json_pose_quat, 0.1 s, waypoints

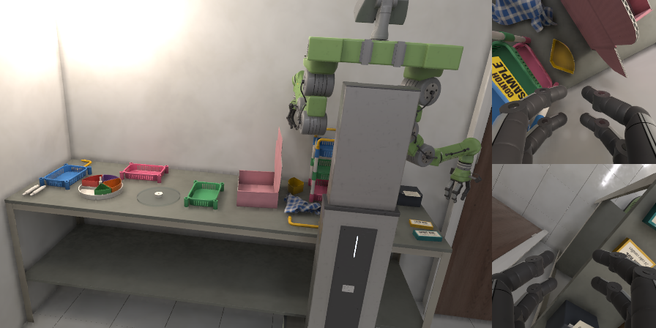R 267 -528 905, 0 0 -100, -60 80 0, 43, tips 18 -30 147, 18 29 147, -18 29 146, -18 -29 146. L 547 249 1118, 0 0 -100, 52 86 0, 16, tips 18 16 147, 18 -16 147, -18 -16 146, -18 16 147. Base. Camera -1475 322 1635, 93 9 -35, 11 -99 5
{"right": {"position": [0.267, -0.528, 0.905], "rotation": [0.001, -0.315, 0.949, 0.002], "gripper": 0.043, "thumb": [0.018, -0.030, 0.147], "index": [0.018, 0.029, 0.147], "middle": [-0.018, 0.029, 0.146], "ring": [-0.018, -0.029, 0.146]}, "left": {"position": [0.547, 0.249, 1.118], "rotation": [0.001, -0.269, -0.963, 0.000], "gripper": 0.016, "thumb": [0.018, 0.016, 0.147], "index": [0.018, -0.016, 0.147], "middle": [-0.018, -0.016, 0.146], "ring": [-0.018, 0.016, 0.147]}, "base": [0.000, 0.000, 0.000]}

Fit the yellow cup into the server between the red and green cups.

{"right": {"position": [0.316, -0.479, 0.904], "rotation": [0.004, -0.396, 0.918, 0.001], "gripper": 0.044, "index": [0.018, 0.030, 0.147], "ring": [-0.018, -0.030, 0.146]}, "left": {"position": [0.550, 0.249, 1.087], "rotation": [0.000, -0.214, -0.977, -0.001], "thumb": [0.018, 0.016, 0.146], "middle": [-0.018, -0.017, 0.147], "ring": [-0.018, 0.015, 0.147]}, "base": [-0.001, 0.000, 0.000]}
